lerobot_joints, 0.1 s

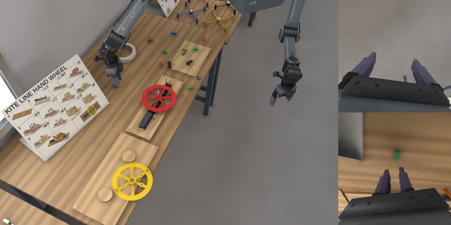R joints 30 106 -78 62 -52 39 0, 137 -819 870, 6 8 -100, -86 51 -1, 25. L joints 16 -10 -31 84 0 -103 32, 463 -18 743, 0 0 -100, 0 100 0, 94. Torso joints 368. Base. Camera 1260 -938 2097, -55 20 -81, 34 94 0
{"right_j1.pos": 30.2, "right_j2.pos": 106.0, "right_j3.pos": -77.5, "right_j4.pos": 61.8, "right_j5.pos": -52.2, "right_j6.pos": 38.5, "right_j7.pos": 0.1, "right_grip.pos": 27, "left_j1.pos": 16.2, "left_j2.pos": -9.9, "left_j3.pos": -30.5, "left_j4.pos": 84.2, "left_j5.pos": -0.1, "left_j6.pos": -103.1, "left_j7.pos": 32.1, "left_grip.pos": 100, "t1.pos": 368.3, "forward.pos": 0.0, "left.pos": 0.0, "turn_left.pos": 0.0}

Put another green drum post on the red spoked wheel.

{"right_j1.pos": 37.9, "right_j2.pos": 103.2, "right_j3.pos": -89.3, "right_j4.pos": 52.1, "right_j5.pos": -48.4, "right_j6.pos": 49.9, "right_j7.pos": 9.9, "right_grip.pos": 27, "left_j1.pos": 16.2, "left_j2.pos": -9.9, "left_j3.pos": -30.6, "left_j4.pos": 84.2, "left_j5.pos": -0.1, "left_j6.pos": -103.1, "left_j7.pos": 32.1, "left_grip.pos": 100, "t1.pos": 368.3, "forward.pos": 0.1, "left.pos": 0.1, "turn_left.pos": 0.0}
